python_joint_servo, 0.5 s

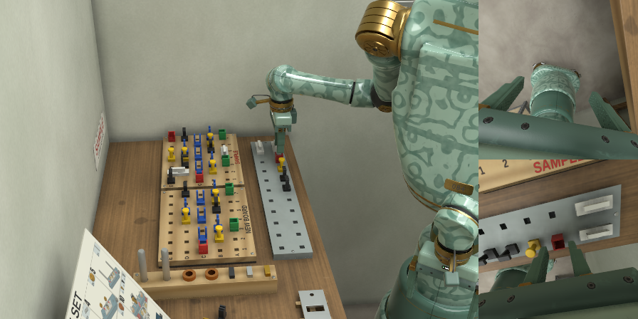R joints -37 0 79 107 79 -118 23, -76 -547 875, 0 0 -100, -80 -60 0, 34. L joints 15 -3 -36 102 66 -150 99, 345 43 899, 0 0 -100, 0 -100 0, 110. Torso joints 439. Base. Camera 1315 165 1774, -73 -45 -52, -52 85 0
right.servo_j([-0.641, -0.005, 1.371, 1.871, 1.378, -2.058, 0.397])
right.gripper.move(0.034)
left.servo_j([0.253, -0.055, -0.620, 1.785, 1.151, -2.611, 1.722])
left.gripper.move(0.110)
torso.move(0.439)
base.move(0.000, 0.000, 0.000)

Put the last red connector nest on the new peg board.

right.servo_j([-0.588, -0.014, 1.339, 1.758, 1.237, -1.915, 0.269])
